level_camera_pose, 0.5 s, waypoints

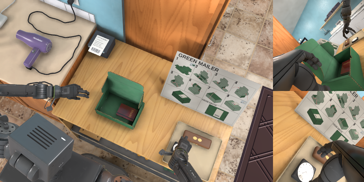R 233 1376 226, 0 100 0, 50 0 87, 72, tips 13 -3 104, 20 82 105, 5 82 105, -8 34 55, -18 33 50. L -244 1296 455, 57 82 6, -82 57 -8, 46, tips 12 -10 105, 20 -68 105, 6 -69 106, -8 -34 55, -18 -33 50. Base. Camera 2230, 2 94 35, 100 -2 0
R558844307500600500550500587072t500500500i500500500m500500500r500500500l500500500 L439824364557582506418557492046t500500500i500500500m500500500r500500500l500500500 B500500500

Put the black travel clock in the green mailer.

R558859306500600500551501586072t500499500 Li500500501m500499500
